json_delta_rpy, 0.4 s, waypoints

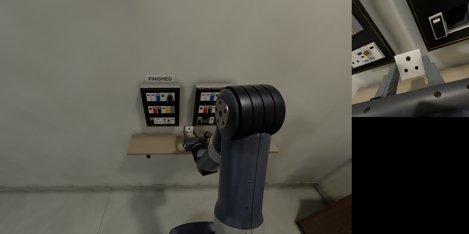R 530 71 937, 96 20 -17, 18 -97 -15, 43. Base. Camera 26 152 1459, 77 -1 -64, -2 -100 0

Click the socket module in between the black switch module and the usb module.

{"arm": {"position": {"x": 4.1, "y": -50.8, "z": 11.3}, "rotation": {"roll": -3.9, "pitch": -19.8, "yaw": -9.3}, "grip": 0.30}, "base": {"forward": 0.2, "left": 0.0, "turn_left": 0.0}}
